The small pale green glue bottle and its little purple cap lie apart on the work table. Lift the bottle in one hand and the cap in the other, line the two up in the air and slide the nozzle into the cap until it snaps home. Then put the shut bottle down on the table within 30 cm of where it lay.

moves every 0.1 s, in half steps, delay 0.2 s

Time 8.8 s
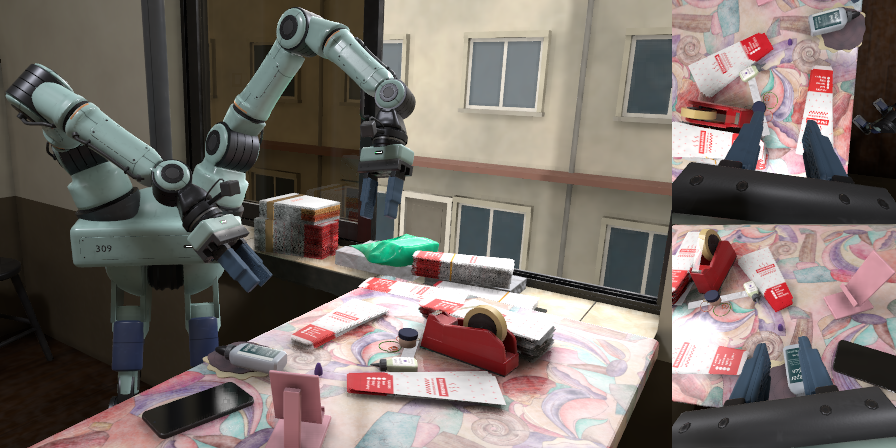C514 R472586486567565466460493409034e369513528 L521565522487591462427518566046e482478593

R580576474510534504500 L508526471509514484500
R554568479508526503500 L503514486
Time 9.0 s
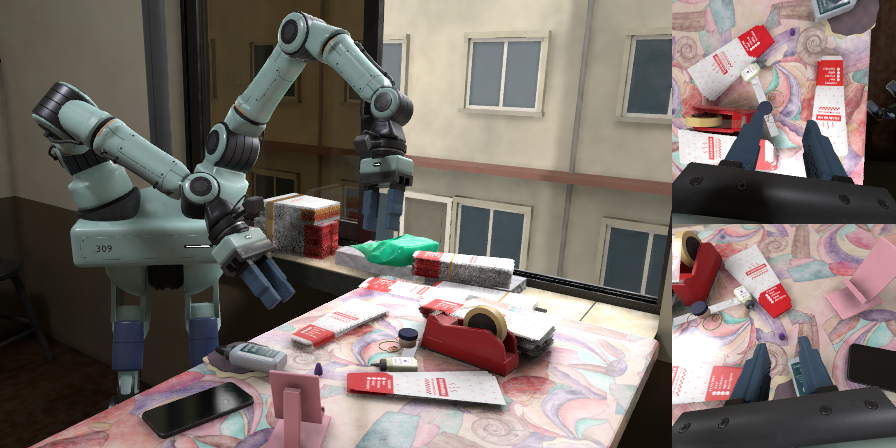C514 R481592484562568461450496413034e380521528 L521570518493594467434521572046e482480588

R531554486505518502500 L502506495
R512530491503510501500 L499500498499500498500
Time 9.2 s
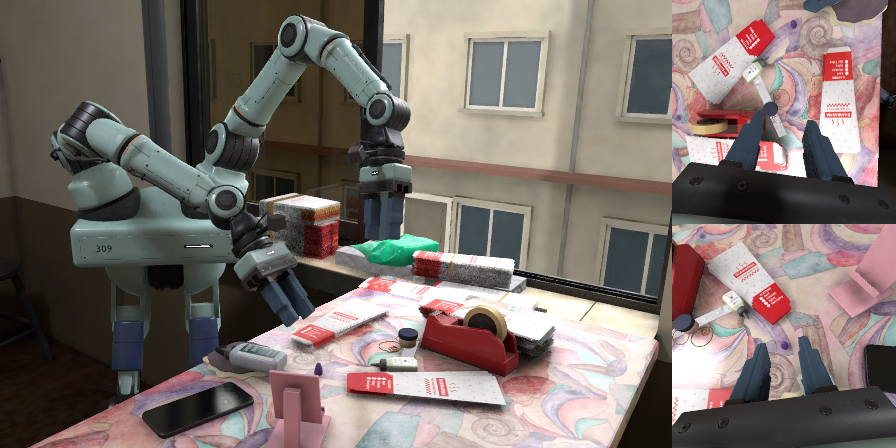C514 R489599481557571457441499419034e390529531 L522572515497595470439522576046e483482585

R505512496
hold
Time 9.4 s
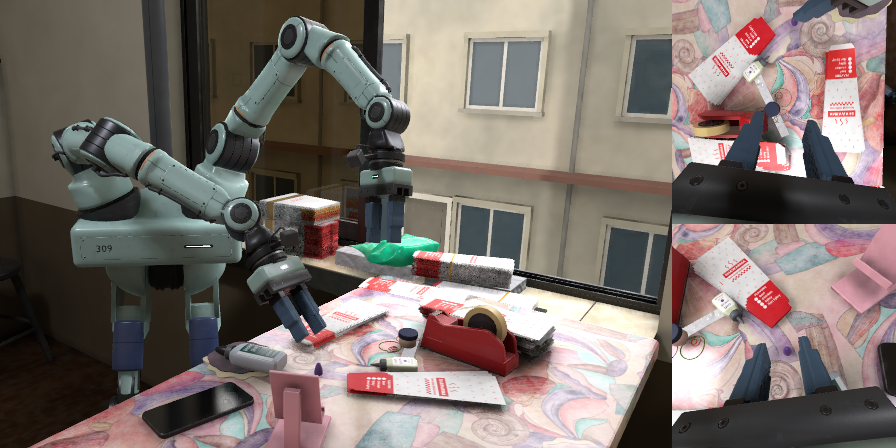C514 R492605480553572456436500423034e396535533 L522573514498596471440522577046e483482584

hold
hold
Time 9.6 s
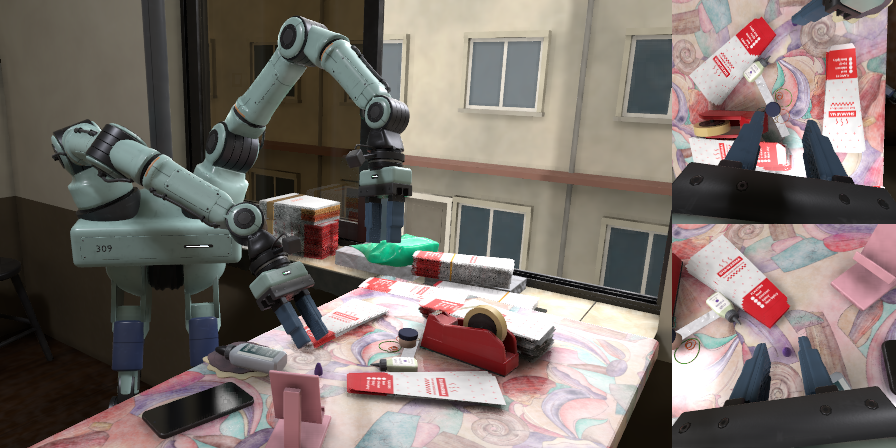C514 R492606479552572455435500424034e397537534 L522573514498595470440523577046e483482584

R505514496
R512530491
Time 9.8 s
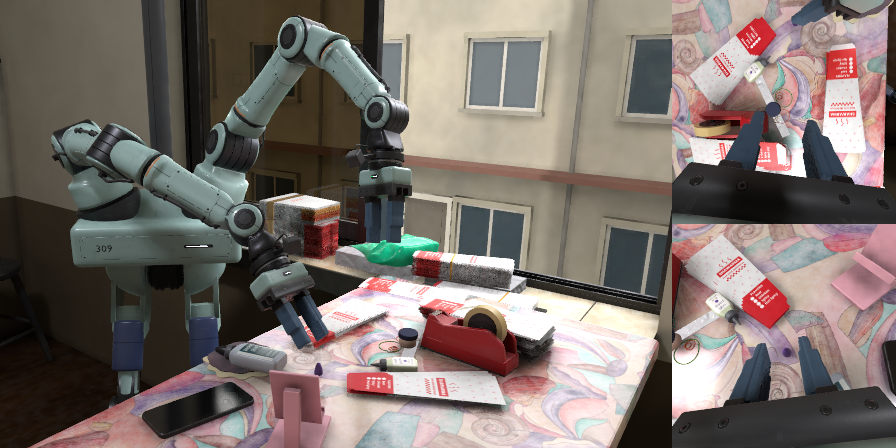C514 R492606479552572455435500424034e398537534 L522573514498595470440523577046e483482584

R517546489
R517548489
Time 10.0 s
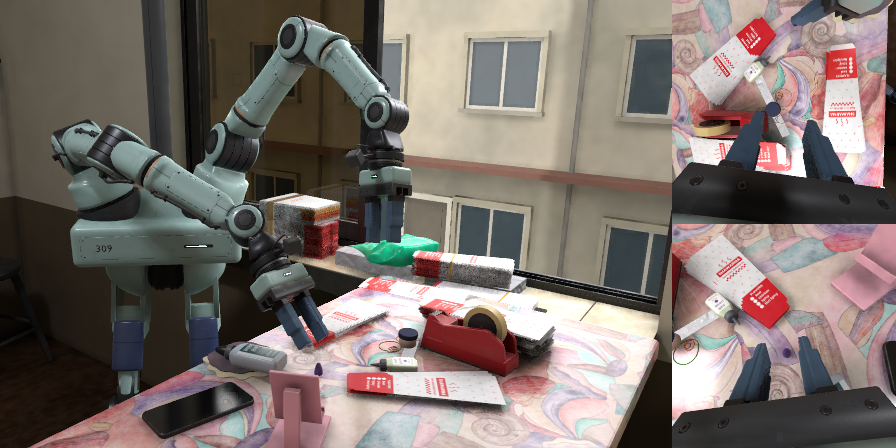C514 R493607479552572455435500424034e398538534 L522573514498595470440523577046e483482584

R514540492499502498500
R510530492
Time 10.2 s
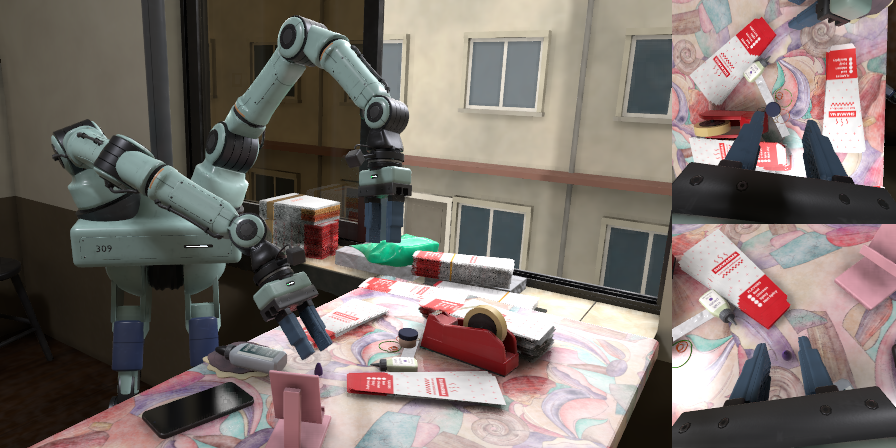C514 R494611478552572455435500424034e400542535 L522573514498595470440523577046e483482584

R507520495
R504518494
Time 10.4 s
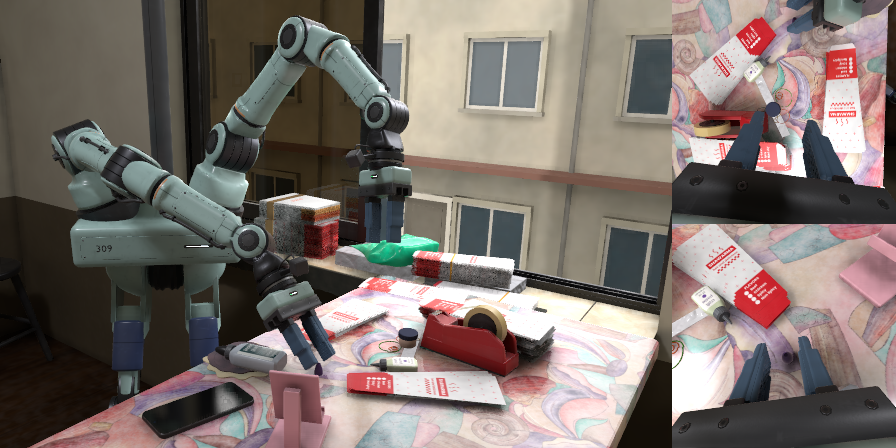C514 R496615477552572455434500425034e402547537 L522573514498595470440523577046e483482584

R503510497
hold
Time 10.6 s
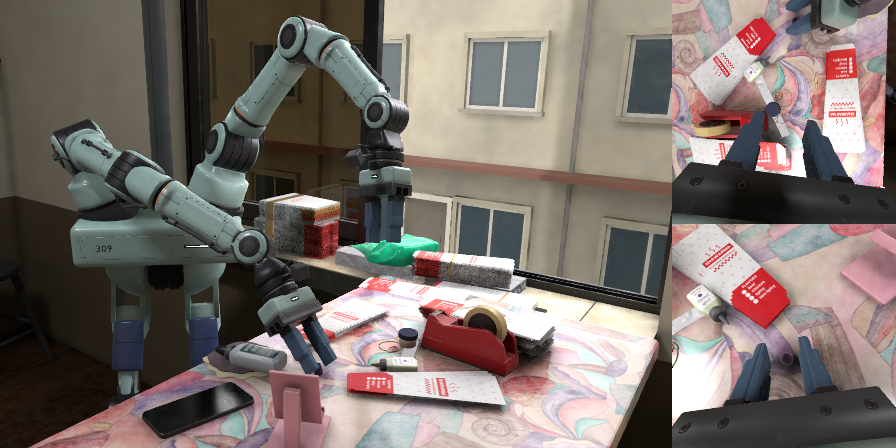C514 R496617477552572454434500425034e403550538 L522573514498595470440523577046e483482584

hold
R500500500500500500466
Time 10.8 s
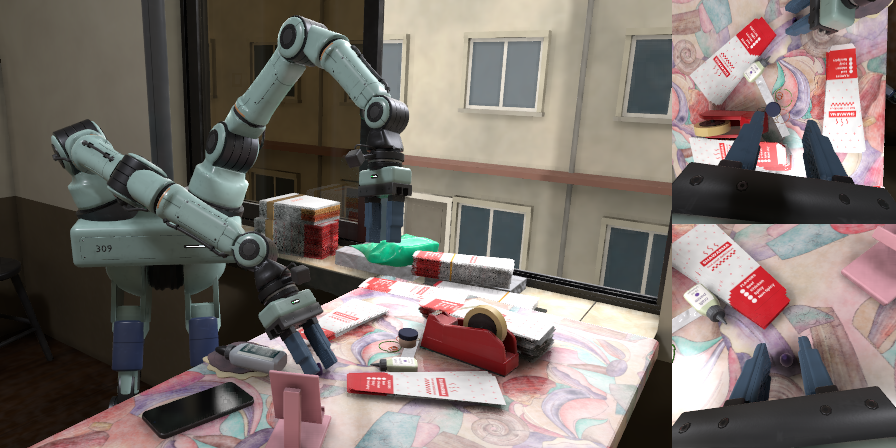C514 R496618476552572454434500425034e404551539 L522573514498595470440523577046e483482584

hold
hold
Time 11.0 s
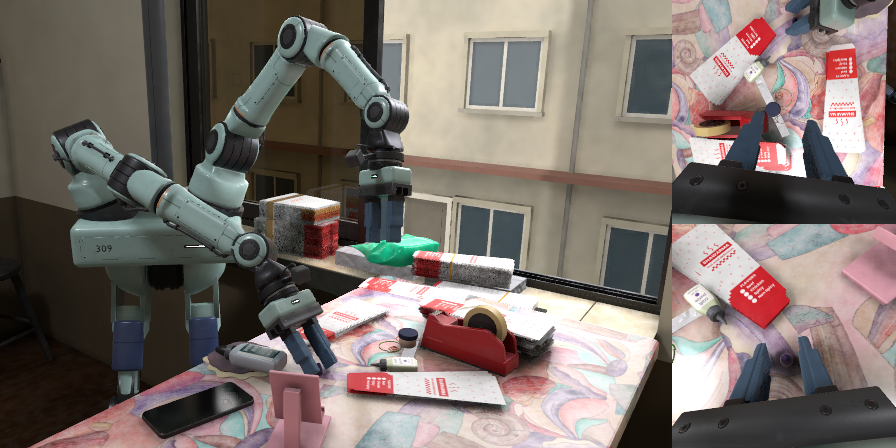C514 R496618476552572454434500425032e404551539 L522573514498595470440523577046e483482584

hold
hold
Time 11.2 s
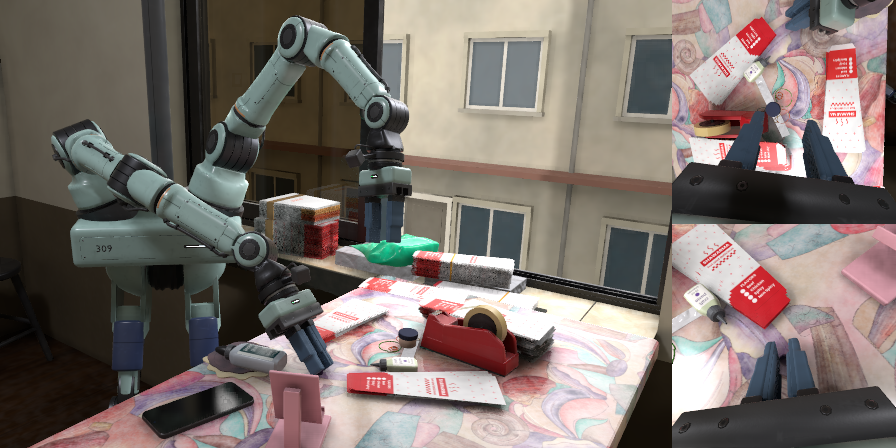C514 R496618476552572454434500425013e404551539 L522573514498595470440523577046e483482584

hold
R499482503 L503512490504506494500
R495462504 L505524481508512488500
R489430504499498496500 L507538465512518480500
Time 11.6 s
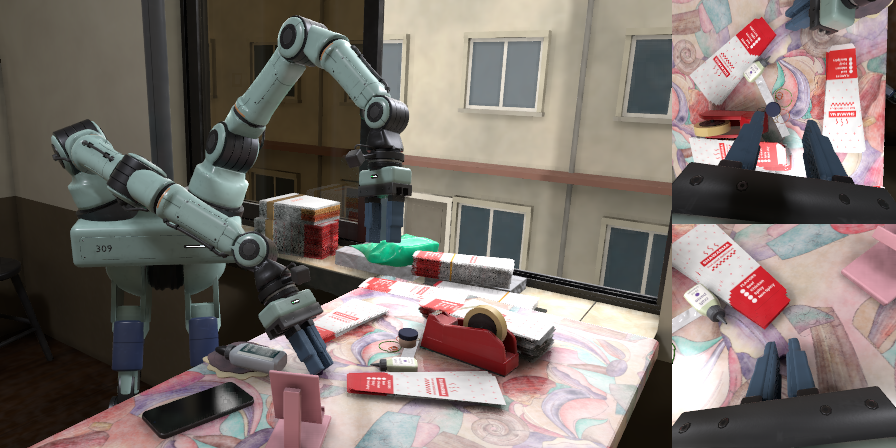C514 R496618476552572454434500425013e404551539 L522573514498595470440523577046e483482584

R481412506499496492500 L511546457513522473500
R472404505499492481500 L512550450514524471500
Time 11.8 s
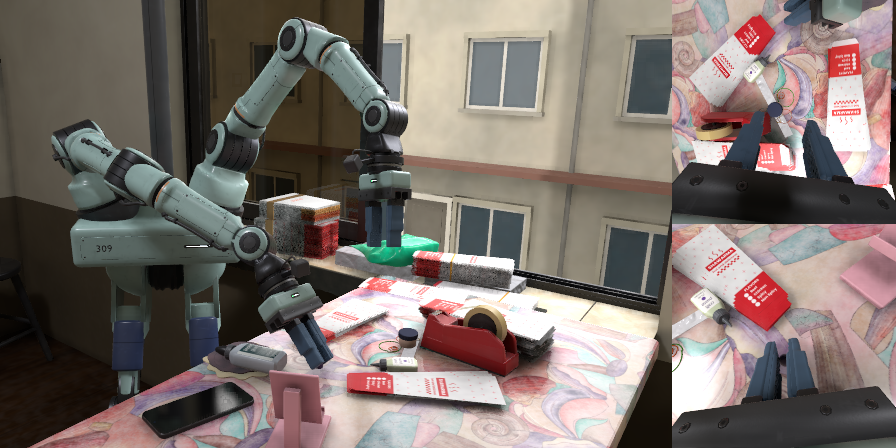C514 R496614477553572454434500425013e403549538 L523576512501596473445523580046e483483582

R464410506501488470500 L512552448516524470500
R459418506500484463500 L514552449516524470500
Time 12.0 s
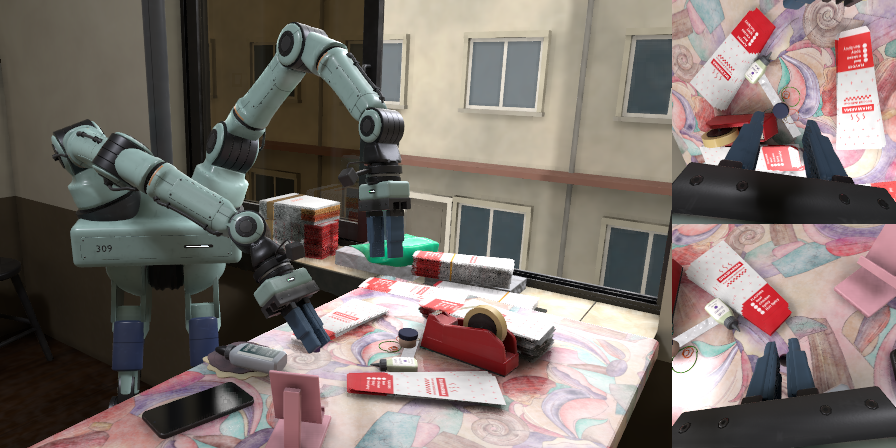C514 R494605477555569454435502424013e399541535 L524580508507597477452524585046e482486577

R458422508502482461500 L512552448515526468500
R458422508502482461500 L512552448515526468500
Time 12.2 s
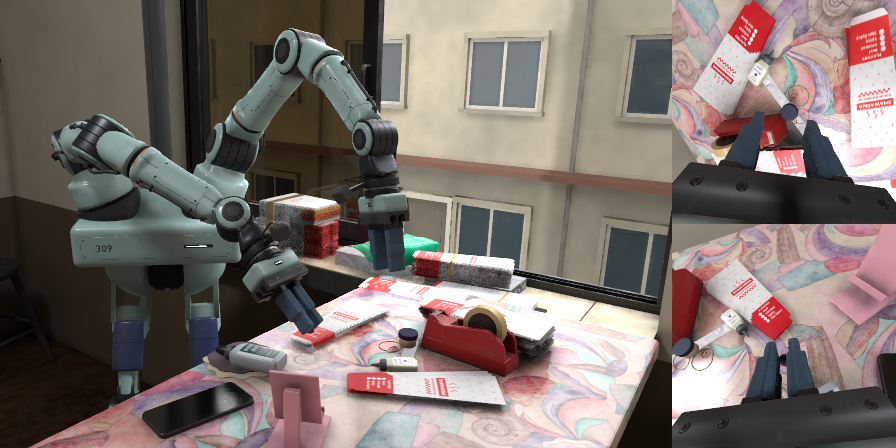C514 R491597478563564456438507422013e392533531 L525584504514597481461524589046e481489571

R460420507499482460500 L512552448515526468500
R461416505499484460500 L513550447516526470500
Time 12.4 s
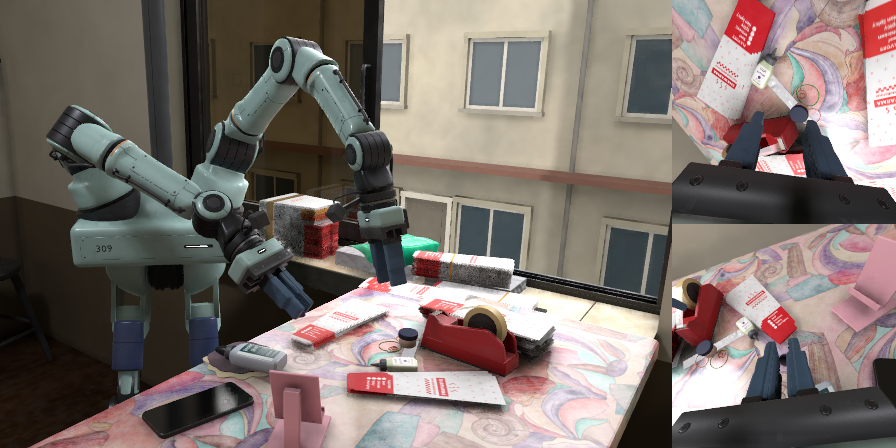C514 R487591478572556459444514419013e383529527 L526589499522596484470523593046e479493565

R461416505498484458500 L513550447516526470500
R460416503499484460500 L513548447516524470500
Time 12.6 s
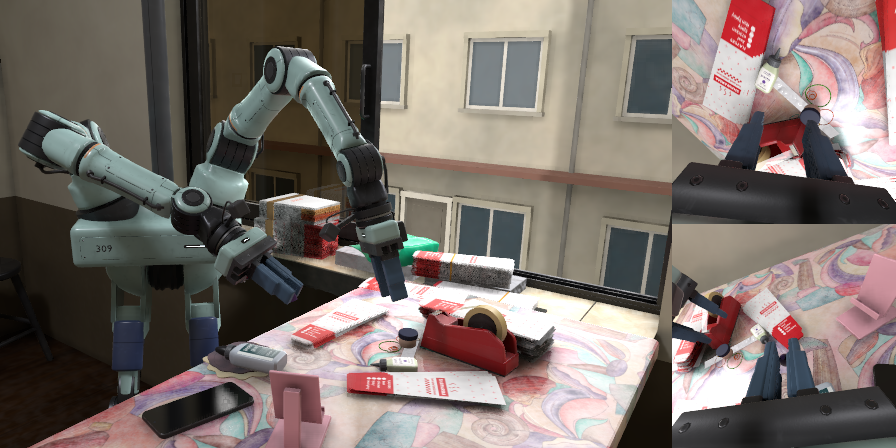C514 R484584479580547463450520416013e372530523 L527594495530594486480520596046e477498559

R460422503498484462500 L512546450514524471500
R467434503498486468500 L511538457512520476500
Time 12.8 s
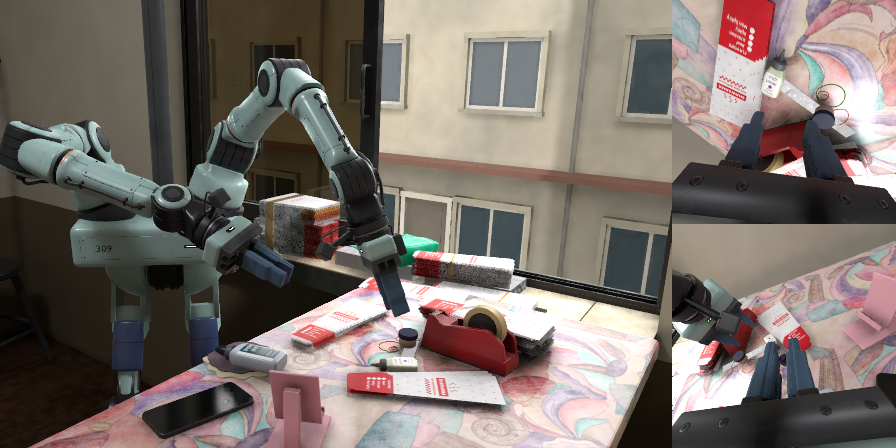C514 R480576480587536467457526414013e362535521 L528598490537592488489517598046e474504553

R475452501499490477500 L507530469510516481500
R487472501499494486500 L506518483
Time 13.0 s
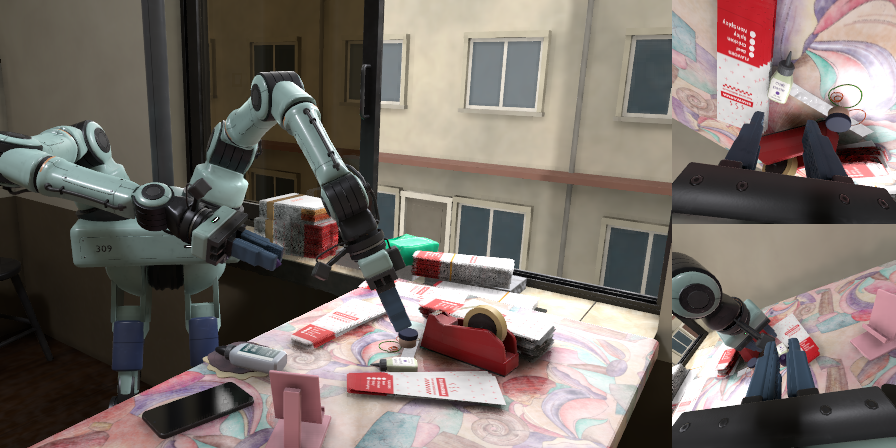C514 R477569480592526471464529412013e354539520 L529602485544589489498513599046e472510548

R494488500500498494500 L501508493502504495500
hold
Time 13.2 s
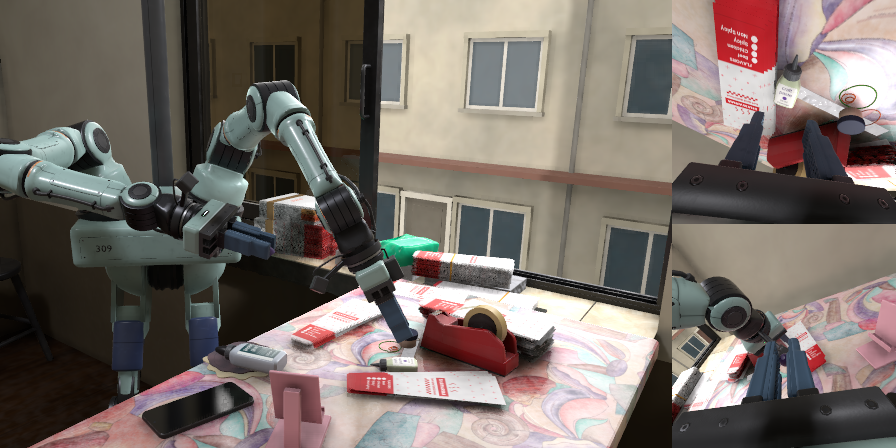C514 R474565480594520473468531411013e350542520 L530605483548587490503510599046e470514545

hold
hold
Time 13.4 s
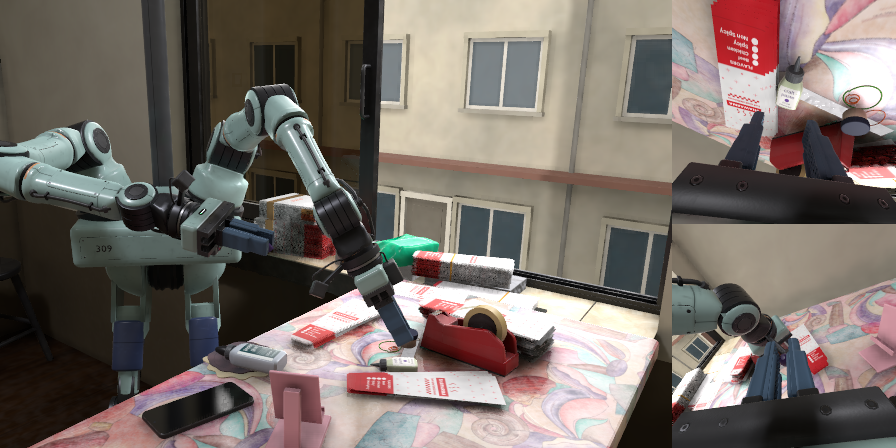C514 R474565480595518474469531410013e349543520 L530605482549586490504510599046e469516544

L504516499
L510532498
L514548497
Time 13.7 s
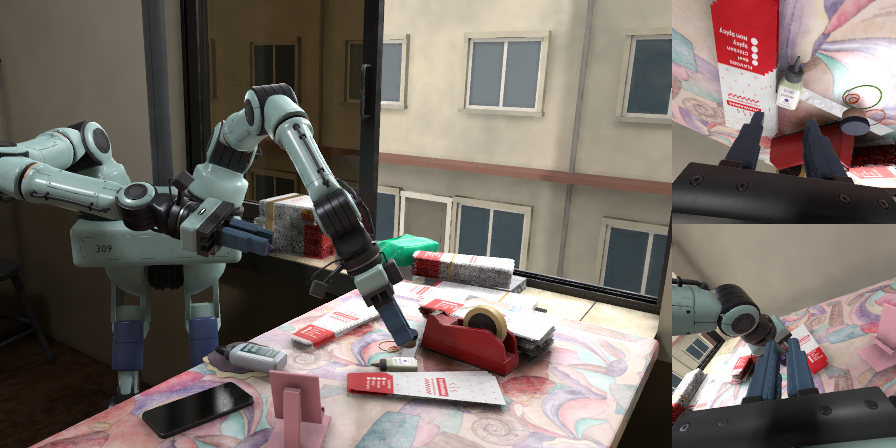C514 R474565480595518474469532410013e348543520 L530605482550586490504510599046e469516544

L514550497
L512542497
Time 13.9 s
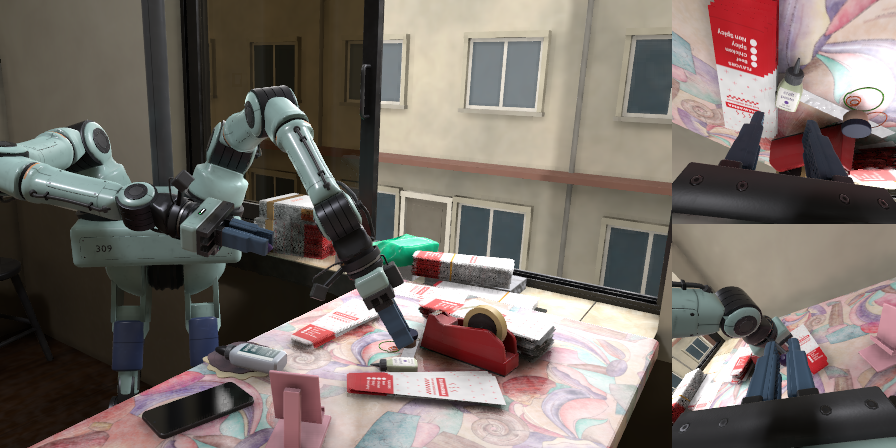C514 R474565480595518474469532410013e349543520 L530607482549586490504510599046e469518544

L508532499
L506520500497500499500
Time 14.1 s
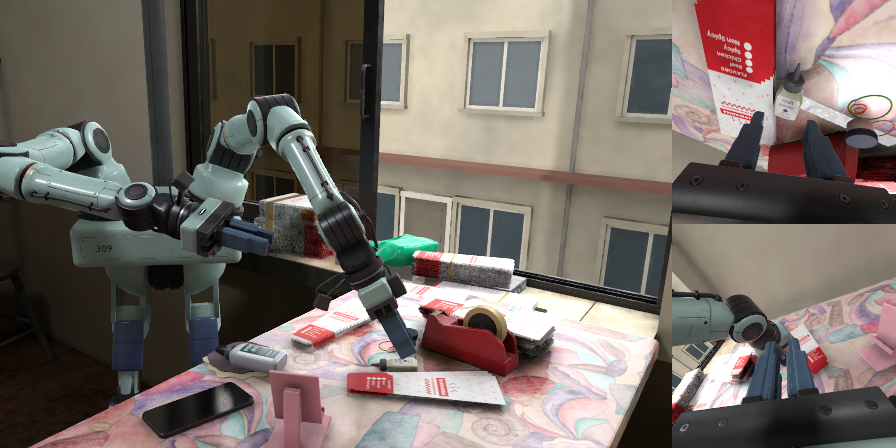C514 R474565480595518474469532410013e349543520 L532612482549586490504510599046e470522543

L504516499
hold
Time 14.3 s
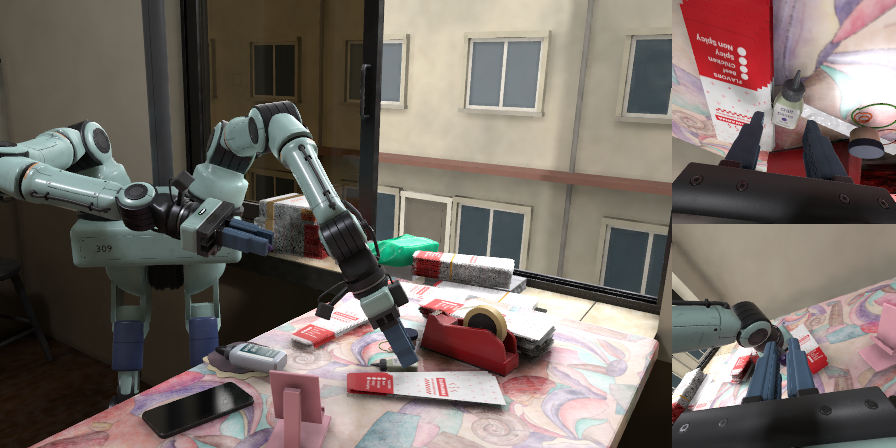C514 R474565480595518474469532410013e349543520 L533615482549586490504510599046e471525542

hold
L500502500
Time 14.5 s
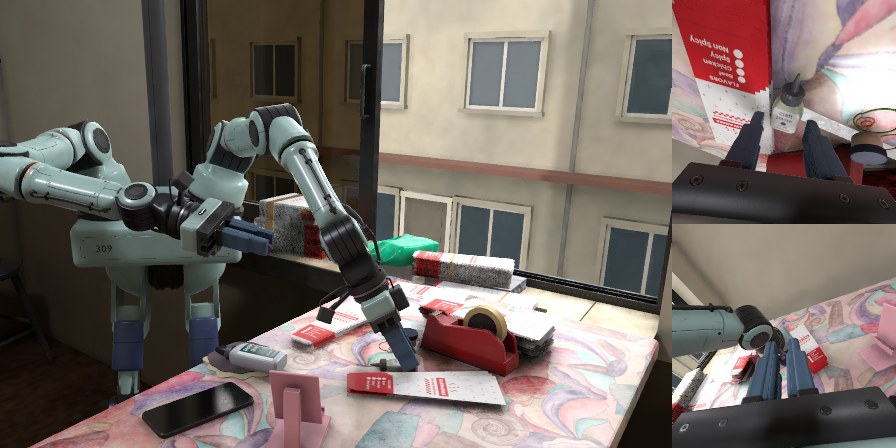C514 R474565480595518474469532410013e349543520 L533616482550586489504511599046e471526542

L500500500500500500494
hold
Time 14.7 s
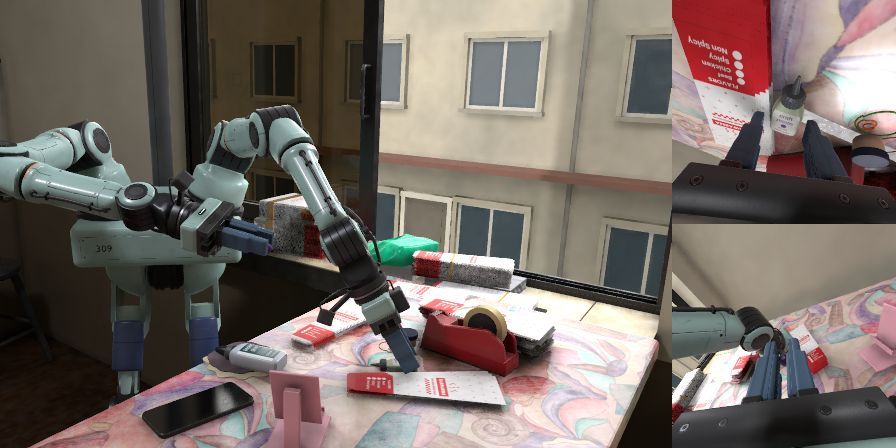C514 R474565480595518474469532410013e349543520 L533617481550586489504511599046e471526542

L500500500500500500494
hold
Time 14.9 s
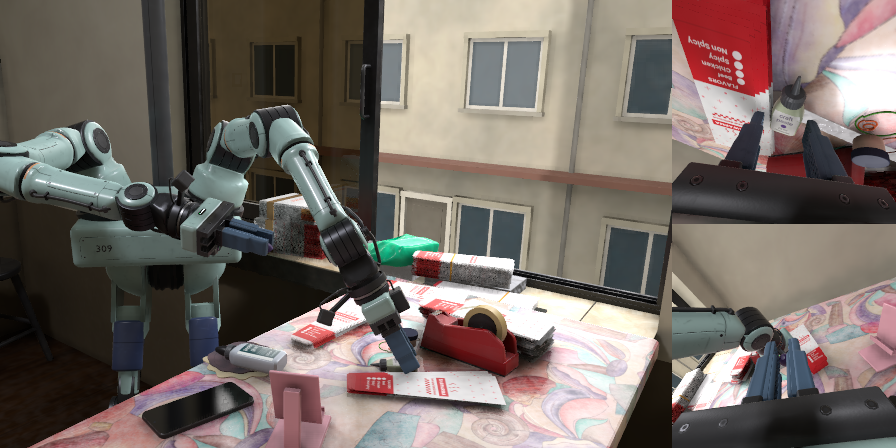C514 R474565480595518474469532410013e349543520 L533617481550586489504511599039e471526542

L500500500500500500494
hold
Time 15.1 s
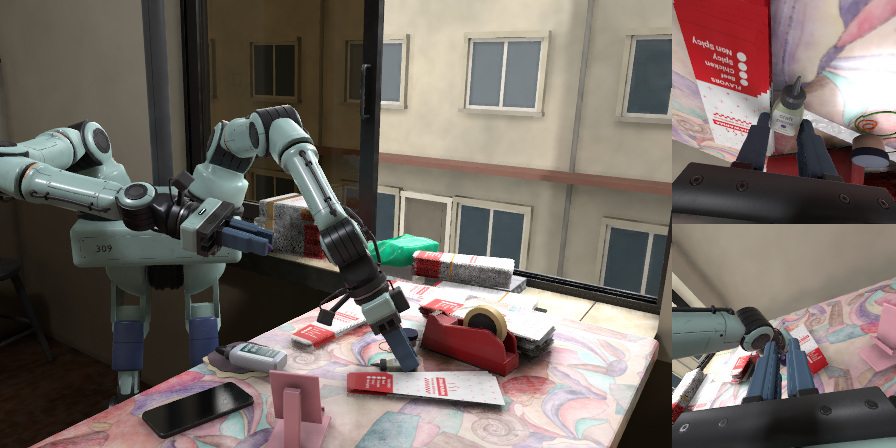C514 R474565480595518474469532410013e349543520 L533617481550586489504511599033e471526542

hold
hold
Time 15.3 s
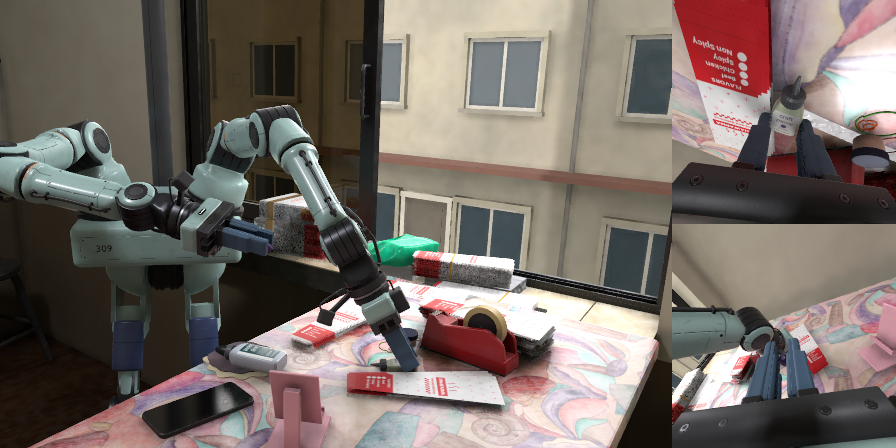C514 R474565480595518474469532410013e349543520 L533617481550586489504511599031e471526542

L498480501500500500494
L494458500501500502500
L484430502499498507500
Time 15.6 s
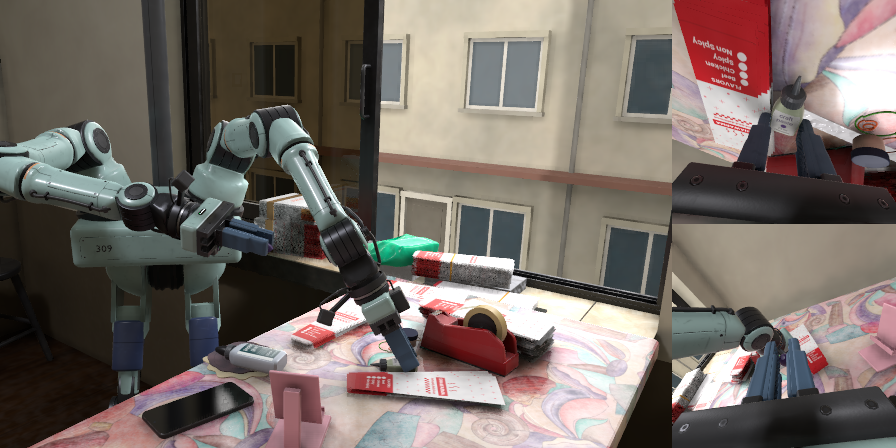C514 R474565480595518474469532410013e349543520 L533617481550586489504511599031e471526542

R500500500 L471420503495496515500
L457430506491492525500
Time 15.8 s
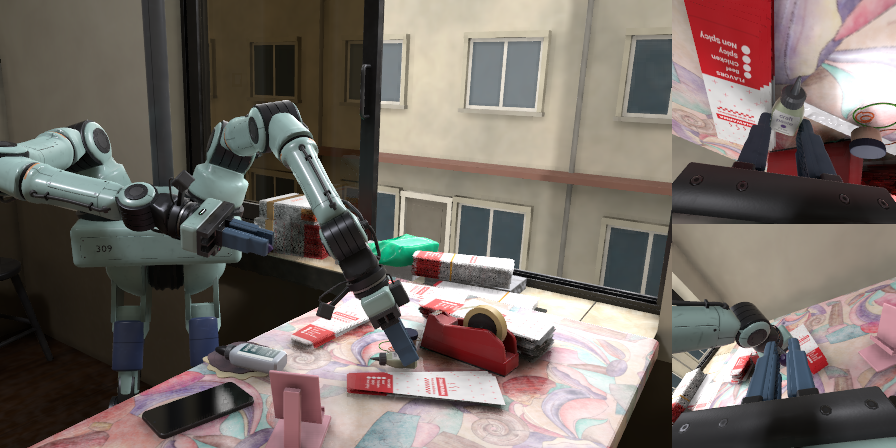C514 R474565480595518474469532410013e349543520 L533613481549586489504511599031e471524543

L449448507486490536500
L445464509484488541500e538448547
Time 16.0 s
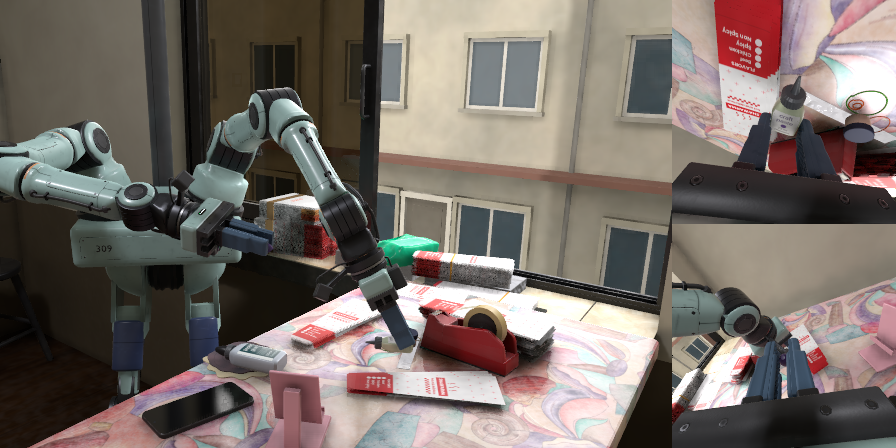C514 R474565480595518474469532410013e349543520 L530605482545588488502513599031e471518544

L445468507483486543500
L442470506483486543500
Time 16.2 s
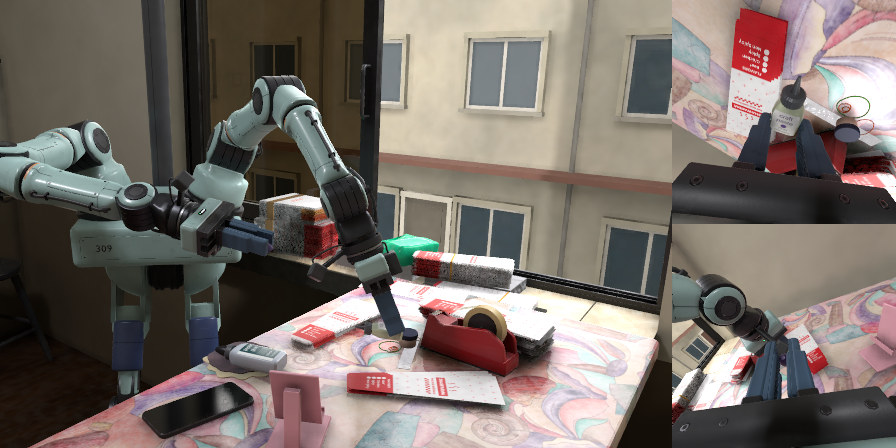C514 R474565480595518474469532410013e349543520 L525601483536592486497517599031e472512548

L442468506483486543500
L442468506482486542500
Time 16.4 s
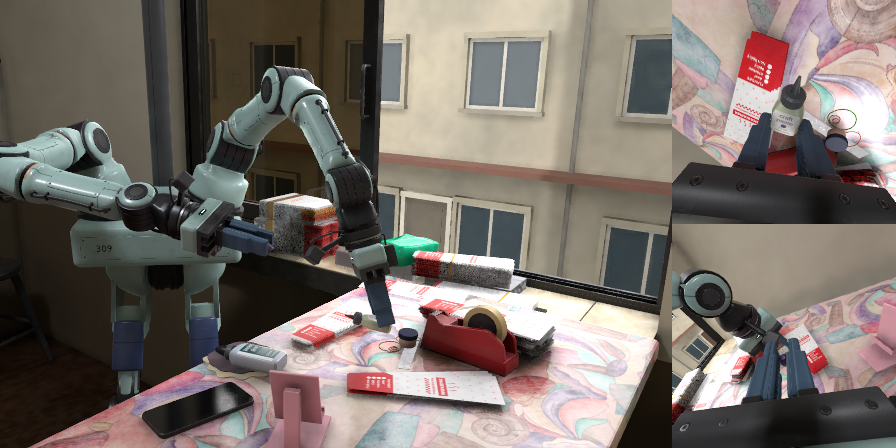C514 R474565480595518474469532410013e349543520 L520599483524595482490521597031e476508552

R504500500 L444466505482486542500
R521500504 L444466505483488543500
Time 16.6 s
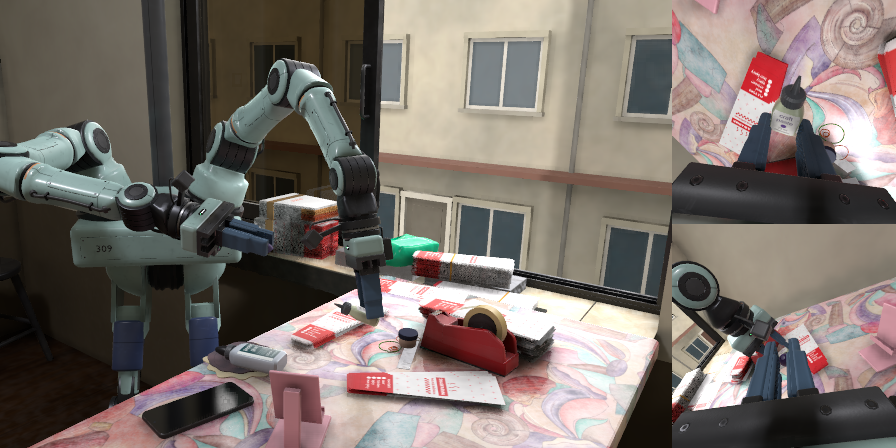C514 R474565480595518474469532410013e349543520 L515596484513597478483524596031e479504556

R542500507 L444466505483488543500
R554500511 L444464505485488543500
